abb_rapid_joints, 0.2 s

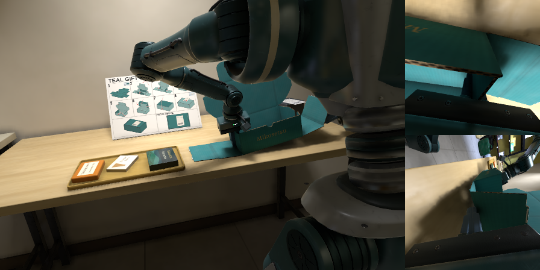R joints 35 61 -60 86 141 -56 -9, 435 -217 66, 10 91 -41, 6 41 91, 0. L joints 81 34 -113 101 56 -51 81, 482 107 19, 33 -15 -93, 6 99 -14, 3. Torso joints 402. Base. Camera -395 394 380, 93 -17 -33, -21 -97 -8
T_ROB_R: MoveAbsJ [35.0,61.4,-60.4,85.9,141.3,-56.0,-9.4], vmax, fine, tool0;
T_ROB_R: g_MoveTo 0.0;
T_ROB_L: MoveAbsJ [80.8,34.1,-113.0,101.2,55.5,-51.2,80.6], vmax, fine, tool0;
T_ROB_L: g_MoveTo 3.5;
Set_torso [402.4];
Set_base [0.0,0.0,0.0];

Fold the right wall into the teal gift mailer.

T_ROB_R: MoveAbsJ [35.4,60.6,-60.7,86.5,140.9,-55.4,-8.8], vmax, fine, tool0;
T_ROB_R: g_MoveTo 0.2;
T_ROB_L: MoveAbsJ [80.6,31.3,-113.7,99.7,55.3,-54.6,82.0], vmax, fine, tool0;
T_ROB_L: g_MoveTo 1.1;
Set_base [0.0,0.1,0.0];
